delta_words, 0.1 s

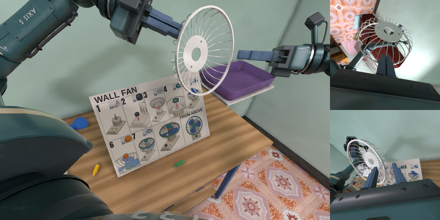R 206 156 399, -91 9 40, 40 36 84, 40. L 25 84 343, 92 35 -17, 39 -73 56, 1. Base. Head 34 41. Camera 546, 0 66 75, 100 0 0

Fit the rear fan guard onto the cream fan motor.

R left 25 down 8 away 7 cw 1 tipleft 1 L right 0 tipaway 0 close 1 B500500500
